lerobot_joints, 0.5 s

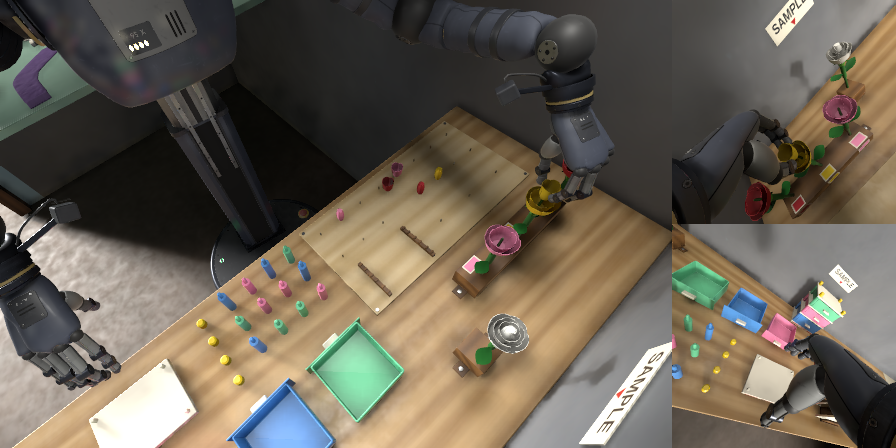R joints 43 82 -63 133 -141 59 -117, 430 -310 214, 0 0 -100, 100 0 0, 96, tips 15 -12 123, 21 106 124, 4 106 125, -13 107 122, -28 104 102. L joints 37 44 -14 77 51 -71 -8, 630 433 219, 0 0 -100, -99 14 0, 22, tips 15 -28 125, 23 -64 125, 6 -65 125, -10 -43 56, -22 -42 51. Torso joints 819. Base. Camera 772 -32 742, -48 21 -85, 54 84 -10
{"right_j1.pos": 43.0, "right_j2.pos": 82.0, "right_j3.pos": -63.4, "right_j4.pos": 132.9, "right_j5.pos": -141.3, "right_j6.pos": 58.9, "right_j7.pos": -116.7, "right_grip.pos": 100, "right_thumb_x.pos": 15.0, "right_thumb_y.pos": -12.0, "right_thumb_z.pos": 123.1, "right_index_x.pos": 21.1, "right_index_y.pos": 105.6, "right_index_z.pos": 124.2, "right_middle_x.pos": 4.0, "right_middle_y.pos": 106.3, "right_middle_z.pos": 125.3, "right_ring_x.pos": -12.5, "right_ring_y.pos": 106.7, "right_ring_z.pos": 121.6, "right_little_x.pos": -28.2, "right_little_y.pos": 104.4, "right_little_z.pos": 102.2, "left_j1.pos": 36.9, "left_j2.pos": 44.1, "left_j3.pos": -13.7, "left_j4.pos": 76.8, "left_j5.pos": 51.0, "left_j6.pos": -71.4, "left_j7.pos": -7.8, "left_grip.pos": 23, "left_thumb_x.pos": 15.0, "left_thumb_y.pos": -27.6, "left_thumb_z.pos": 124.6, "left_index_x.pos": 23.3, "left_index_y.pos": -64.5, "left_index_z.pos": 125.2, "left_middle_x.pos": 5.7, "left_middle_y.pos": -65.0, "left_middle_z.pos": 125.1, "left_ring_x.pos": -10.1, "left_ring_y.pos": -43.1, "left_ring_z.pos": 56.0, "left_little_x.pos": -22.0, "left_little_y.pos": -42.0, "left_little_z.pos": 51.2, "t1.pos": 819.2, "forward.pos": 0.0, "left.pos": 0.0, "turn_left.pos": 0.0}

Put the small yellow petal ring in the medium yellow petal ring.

{"right_j1.pos": 43.0, "right_j2.pos": 82.0, "right_j3.pos": -63.4, "right_j4.pos": 132.9, "right_j5.pos": -141.3, "right_j6.pos": 58.9, "right_j7.pos": -116.7, "right_grip.pos": 100, "right_thumb_x.pos": 14.9, "right_thumb_y.pos": -12.0, "right_thumb_z.pos": 123.1, "right_index_x.pos": 21.1, "right_index_y.pos": 105.6, "right_index_z.pos": 124.2, "right_middle_x.pos": 3.9, "right_middle_y.pos": 106.3, "right_middle_z.pos": 125.3, "right_ring_x.pos": -12.6, "right_ring_y.pos": 106.7, "right_ring_z.pos": 121.6, "right_little_x.pos": -28.2, "right_little_y.pos": 104.3, "right_little_z.pos": 102.2, "left_j1.pos": 35.7, "left_j2.pos": 43.3, "left_j3.pos": -13.8, "left_j4.pos": 75.5, "left_j5.pos": 50.6, "left_j6.pos": -69.2, "left_j7.pos": -8.6, "left_grip.pos": 7, "left_thumb_x.pos": 16.4, "left_thumb_y.pos": -35.2, "left_thumb_z.pos": 122.1, "left_index_x.pos": 22.7, "left_index_y.pos": -60.4, "left_index_z.pos": 124.2, "left_middle_x.pos": 5.7, "left_middle_y.pos": -61.4, "left_middle_z.pos": 124.0, "left_ring_x.pos": -10.4, "left_ring_y.pos": -42.6, "left_ring_z.pos": 55.9, "left_little_x.pos": -21.5, "left_little_y.pos": -41.6, "left_little_z.pos": 51.2, "t1.pos": 819.2, "forward.pos": 0.0, "left.pos": 0.0, "turn_left.pos": 0.0}
